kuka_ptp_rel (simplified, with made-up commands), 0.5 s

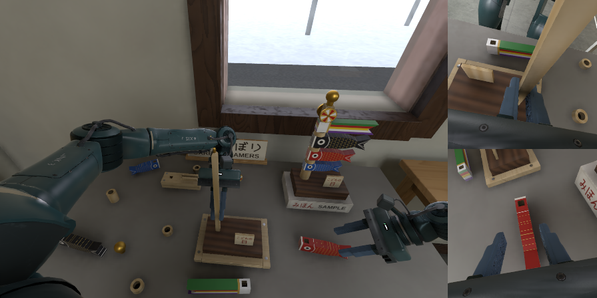R joints 78 39 -112 74 -34 53 -100, 477 -122 72, -18 71 -69, 97 24 0, 48. L joints 68 37 -88 72 -63 102 -124, 385 190 110, -71 -27 -65, -35 94 0, 11. Torso joints 404. Base. Camera 107 37 593, 70 34 -63, 43 -90 0

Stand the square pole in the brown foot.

L: PTP_REL {A1 -0.96, A2 -0.78, A3 -0.30, A4 -1.63, A5 -0.74, A6 -0.57, A7 -1.30}
L: GRIP(0.1)
